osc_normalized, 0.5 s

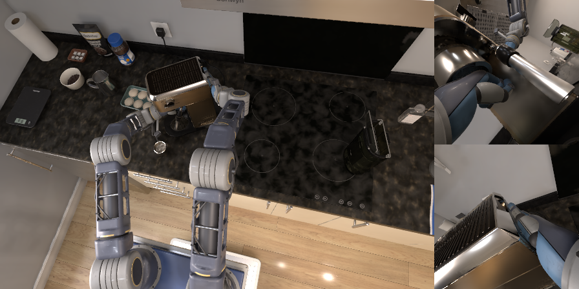R 880 95 234, -11 98 -19, 93 3 -37, 28, tips 53 84 63, 23 120 82, 4 129 86, -15 122 82. L 852 155 107, 47 -72 -51, -25 44 -86, 0, tips 29 -57 84, 17 -36 54, 5 -34 54, -8 -32 49. Camera 356 -220 1095, 33 19 -93, 23 -97 -12

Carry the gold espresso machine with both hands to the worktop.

[0.006, -0.008, -0.012, 0.000, 0.000, -0.001, 0.34, -0.020, 0.010, -0.002, 0.002, 0.012, -0.013, -0.005, 0.005, -0.006, 0.000, 0.000, 0.000, 0.004, -0.005, -0.013, 0.000, 0.000, -0.001, 1.00, -0.007, 0.016, 0.007, 0.000, 0.000, 0.000, 0.000, 0.000, 0.000, 0.000, 0.000, 0.000]
